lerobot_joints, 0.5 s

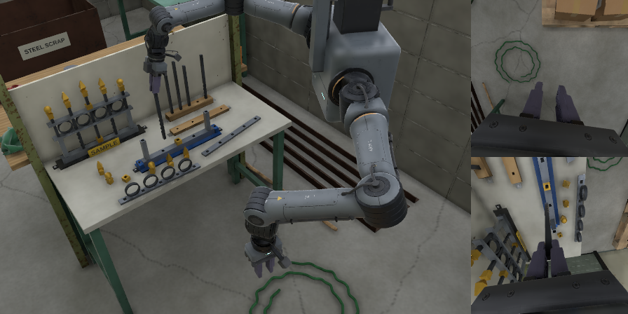R joints 104 33 -112 60 -68 19 88, 677 -297 338, 21 14 -97, -54 84 0, 12. L joints 82 87 -103 113 -71 -8 48, 331 474 175, 0 0 -100, 92 38 0, 26. Torso joints 469. Base. Camera 411 1201 1260, -2 -75 -66, -100 7 -5
{"right_j1.pos": 104.0, "right_j2.pos": 32.5, "right_j3.pos": -112.1, "right_j4.pos": 60.0, "right_j5.pos": -68.1, "right_j6.pos": 18.7, "right_j7.pos": 88.3, "right_grip.pos": 12, "left_j1.pos": 82.0, "left_j2.pos": 86.9, "left_j3.pos": -103.0, "left_j4.pos": 113.4, "left_j5.pos": -70.8, "left_j6.pos": -8.4, "left_j7.pos": 47.7, "left_grip.pos": 28, "t1.pos": 469.1, "forward.pos": 0.0, "left.pos": 0.0, "turn_left.pos": 0.0}

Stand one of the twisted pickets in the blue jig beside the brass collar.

{"right_j1.pos": 100.0, "right_j2.pos": 28.2, "right_j3.pos": -111.7, "right_j4.pos": 55.7, "right_j5.pos": -65.4, "right_j6.pos": 17.8, "right_j7.pos": 89.1, "right_grip.pos": 0, "left_j1.pos": 82.0, "left_j2.pos": 86.8, "left_j3.pos": -103.0, "left_j4.pos": 113.3, "left_j5.pos": -70.7, "left_j6.pos": -8.4, "left_j7.pos": 47.6, "left_grip.pos": 28, "t1.pos": 469.2, "forward.pos": 0.0, "left.pos": 0.0, "turn_left.pos": 0.0}
